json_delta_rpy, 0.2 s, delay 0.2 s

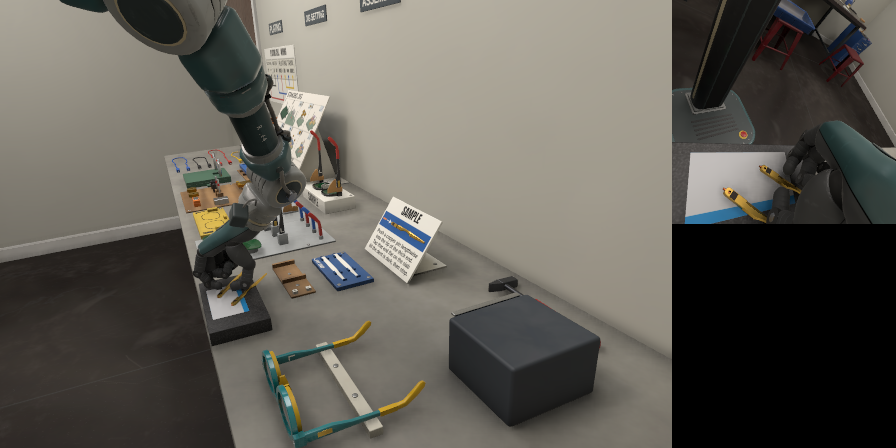R 363 -216 18, -1 1 -100, -57 82 1, 6, tips 17 32 106, 18 62 108, 6 43 74, -10 40 66, -21 39 59. Base. Camera 66 -871 382, 60 72 -35, 75 -66 -7

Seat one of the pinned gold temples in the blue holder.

{"arm": {"grip": 0.00, "index": {"index_x": 0.1, "index_y": -3.3, "index_z": 0.0}}}
